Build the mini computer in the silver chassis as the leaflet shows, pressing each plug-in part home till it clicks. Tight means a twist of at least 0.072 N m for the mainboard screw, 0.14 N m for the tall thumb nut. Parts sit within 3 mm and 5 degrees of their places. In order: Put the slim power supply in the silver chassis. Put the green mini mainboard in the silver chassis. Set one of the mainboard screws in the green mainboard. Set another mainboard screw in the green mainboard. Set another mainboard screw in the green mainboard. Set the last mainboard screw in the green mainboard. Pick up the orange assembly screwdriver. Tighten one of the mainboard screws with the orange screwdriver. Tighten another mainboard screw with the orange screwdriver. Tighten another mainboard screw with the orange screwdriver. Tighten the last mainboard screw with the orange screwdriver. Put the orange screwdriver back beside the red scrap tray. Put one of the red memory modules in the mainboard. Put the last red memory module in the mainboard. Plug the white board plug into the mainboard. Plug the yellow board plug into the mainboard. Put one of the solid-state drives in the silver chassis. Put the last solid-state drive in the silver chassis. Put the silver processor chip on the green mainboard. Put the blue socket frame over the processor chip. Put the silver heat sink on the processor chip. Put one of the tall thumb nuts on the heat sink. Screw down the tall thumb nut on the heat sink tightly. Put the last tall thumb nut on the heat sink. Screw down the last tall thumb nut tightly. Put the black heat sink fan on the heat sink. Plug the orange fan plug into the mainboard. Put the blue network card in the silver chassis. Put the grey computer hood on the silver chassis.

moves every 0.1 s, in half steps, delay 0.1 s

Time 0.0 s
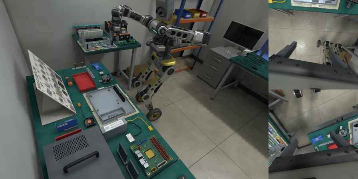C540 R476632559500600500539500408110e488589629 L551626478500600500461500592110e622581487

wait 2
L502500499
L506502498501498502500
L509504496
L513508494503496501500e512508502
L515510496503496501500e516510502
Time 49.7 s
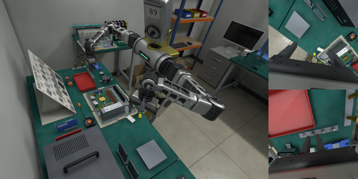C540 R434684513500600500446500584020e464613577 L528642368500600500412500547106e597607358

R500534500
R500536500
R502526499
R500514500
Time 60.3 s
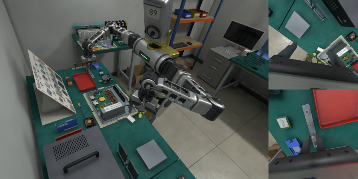C540 R429690522501600500415501447020e466615579 L528642368500600500412500547106e597607358

R500504500
hold
R500500500500500500480
hold
hold
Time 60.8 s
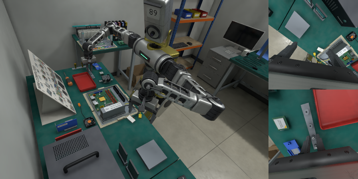C540 R429691522501600500415501447008e466615579 L528642368500600500412500547106e597607358

hold
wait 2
R500480500
R500460500
R502450495
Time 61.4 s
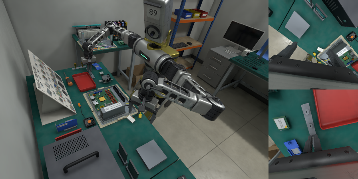C540 R429688522501600500415501447008e467614580 L528642368500600500412500547106e597607358

R503452488500498500500
R506460473
R509470459500500500500
R511482445e470488471 Le498500501
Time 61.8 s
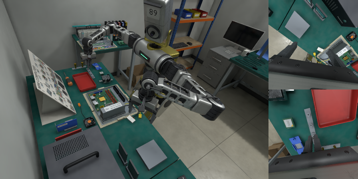C540 R430678518501600500416500446008e465613578 L528642368500600500412500547106e597607358

R514490435
R517494419
R523496403
R525494396
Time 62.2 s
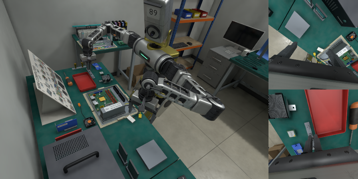C540 R433676502501600500416501446008e455611567 L528642368500600500412500547106e597607358

R524494394e448488416
R525494396e455484411
R523494396499500503500
R522492395
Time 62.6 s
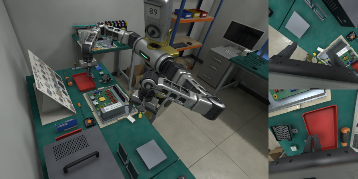C540 R439675479501600501416501446008e445609547 L528642368500600500412500547106e597607358

R524492394
R525496396
R524500398
R519526418
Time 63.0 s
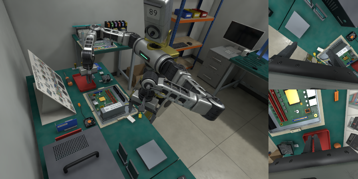C540 R444674456500600500416500446008e441609524 L528642368500600500412500547106e597607358

R512552442
R505554472
R501540493
R500522500500500500500
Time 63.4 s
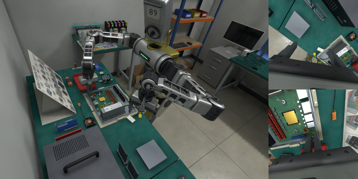C540 R447683445500600500416500446008e442614516 L528642368500600500412500547106e597607358

hold
hold
hold
hold
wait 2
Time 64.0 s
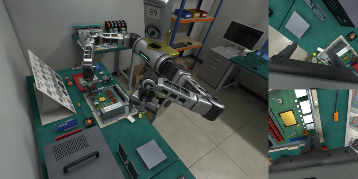C540 R447685445500600500416500446008e442614516 L528642368500600500412500547106e597607358

R496504502
R496508500
hold
R500502500
hold
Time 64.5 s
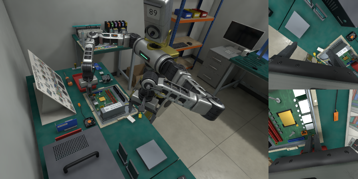C540 R446686446500600500416500446008e442615515 L528642368500600500412500547106e597607358

hold
R500506500
R500510500e500498496
R500512500
R498508501
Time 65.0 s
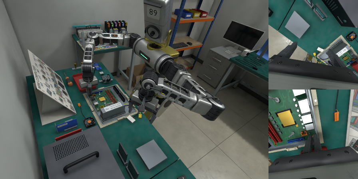C540 R446687446500600501416500446008e442615515 L528642368500600500412500547106e597607358

hold
hold
hold
R498498501500500500510
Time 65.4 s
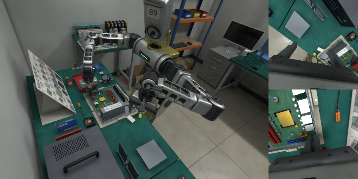C540 R446688446500600500416500446008e442615515 L528642368500600500412500547106e597607358

R498498501500500500507
hold
hold
R499498498
R500480500
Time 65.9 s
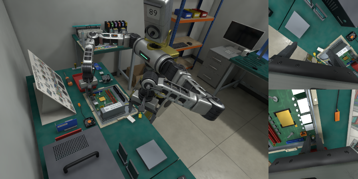C540 R446688446500600500416500446018e442615515 L528642368500600500412500547106e597607358

R500462500500502500500
R500452504500504500500
R499452513500506500505
R494464527500514500500
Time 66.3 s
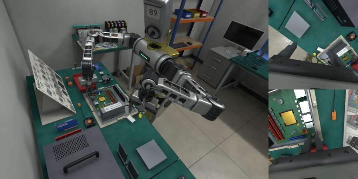C540 R446680446500600500415500448018e441611518 L528642368500600500412500547106e597607358

R489480544500522500500
R484496564500534500500
R480504580502544499500
R478508595502550499500
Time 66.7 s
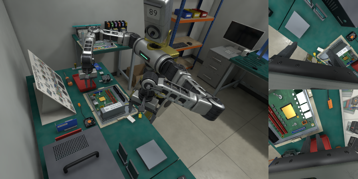C540 R443676457500600500406500466020e442610531 L528642368500600500412500547106e597607358

R474510601500552500500
R474512602500554500500e526498596
R474512602500554500500
R474508602500554500500
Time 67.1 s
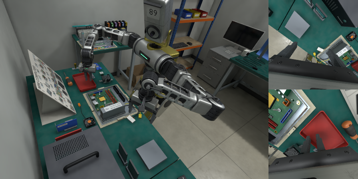C540 R437678479500600500400500506020e447610552 L528642368500600500412500547106e597607358

R475510604502554499500
R474510602502554499500
R474510602500554500500
R474510602500554500500
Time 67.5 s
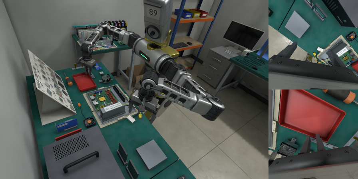C540 R432680502500600500411500545020e458612570 L528642368500600500412500547106e597607358

R474510601500552500500
R476510595502550499500
R479508587502546499500
R485506565500534500500
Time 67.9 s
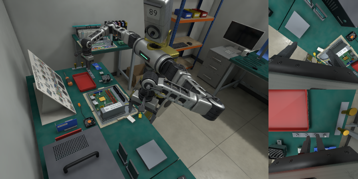C540 R426683523501600500435501576020e469614582 L528642368499600500412500547106e597607358

R490504542500522500500
R495502518
R498500505503504501500
hold
